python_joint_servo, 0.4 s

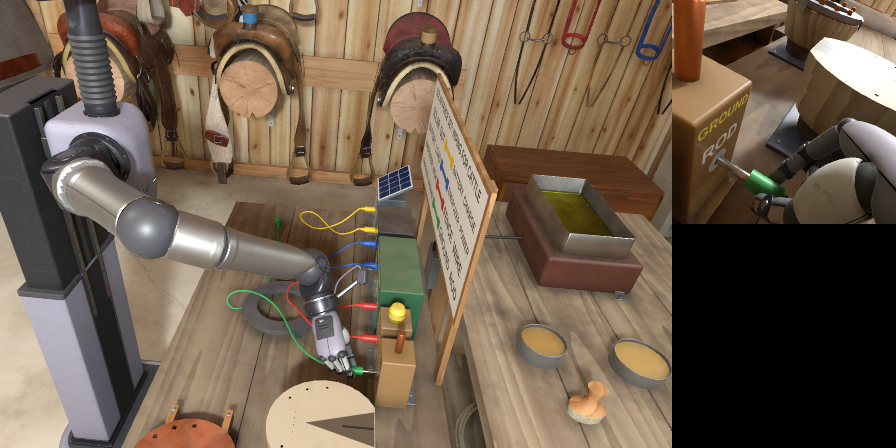R joints 105 45 48 86 56 71 -26, 605 -320 64, 47 0 -88, 0 -100 0, 4, tips 14 28 104, 13 51 105, 6 38 54, -8 36 47. Torso joints 785. Base. Camera 564 -913 759, -1 84 -54, 100 6 7
arm.servo_j([1.827, 0.784, 0.846, 1.502, 0.972, 1.235, -0.450])
arm.gripper.move(0.004)
arm.move_thumb(0.014, 0.028, 0.104)
arm.move_index(0.013, 0.051, 0.105)
arm.move_middle(0.006, 0.038, 0.054)
arm.move_ring(-0.008, 0.036, 0.047)
torso.move(0.785)
base.move(0.000, 0.000, 0.000)

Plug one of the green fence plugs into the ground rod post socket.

arm.servo_j([1.788, 0.835, 0.826, 1.596, 0.683, 1.188, -0.142])
arm.gripper.move(0.000)
arm.move_thumb(0.014, 0.034, 0.102)
arm.move_index(0.013, 0.044, 0.103)
arm.move_middle(0.006, 0.038, 0.053)
arm.move_ring(-0.008, 0.035, 0.048)
torso.move(0.786)
